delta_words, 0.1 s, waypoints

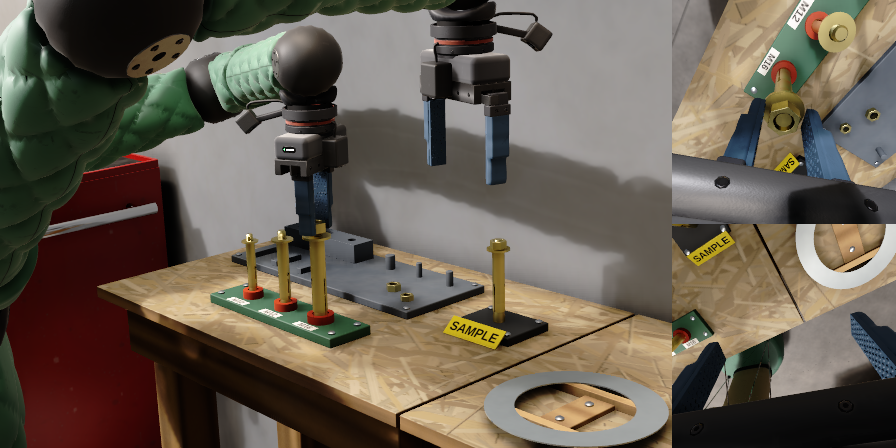R 129 256 1199, 0 100 0, 44 0 -90, 110. L -43 368 1401, 0 100 0, 47 0 88, 33. Camera 506, -1 26 97, 100 5 0

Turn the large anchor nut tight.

R right 0 tipaway 0 L right 1 up 2 ccw 28
